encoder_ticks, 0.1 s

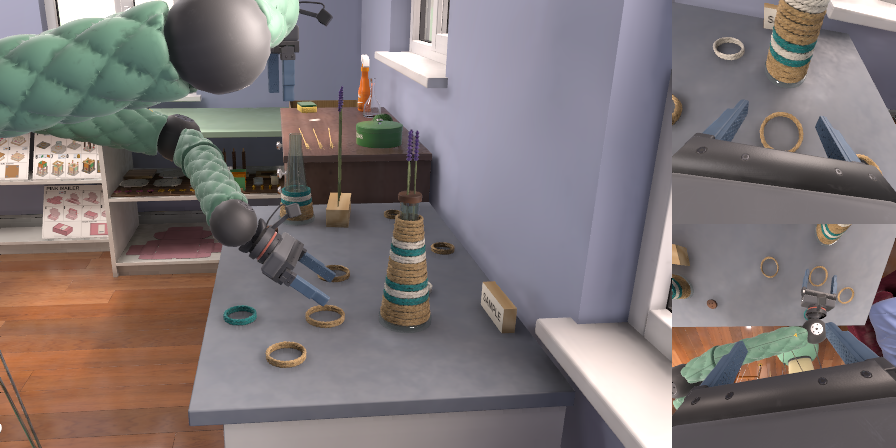R joints 104 28 -85 99 -76 99 -107, 740 -4 414, 0 0 -100, 0 -100 0, 110. L joints 72 22 -95 108 16 -65 -101, 782 -154 65, 75 -33 -57, -40 -91 0, 95. Torso joints 627. Base. Camera 462 -1205 574, 29 90 -33, 95 -31 0
3231,2366,1083,3180,1181,3178,833,110,2870,2296,965,3273,2229,1305,903,95,627,0,0,2048

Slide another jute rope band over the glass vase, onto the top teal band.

3231,2366,1083,3180,1181,3178,833,110,2869,2288,963,3265,2230,1314,897,95,627,0,0,2048
